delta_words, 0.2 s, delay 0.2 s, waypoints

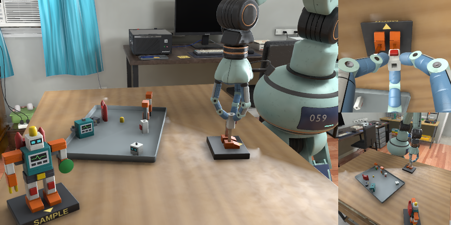R 166 310 830, 2 100 1, -47 2 -88, 17, tips 0 -18 146, 15 8 146, -13 8 146. Base. Camera 423, 0 35 94, 100 -1 0

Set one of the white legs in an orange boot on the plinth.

R down 11 tipaway 0 close 15t500509496i489494494m509493495 B500500500
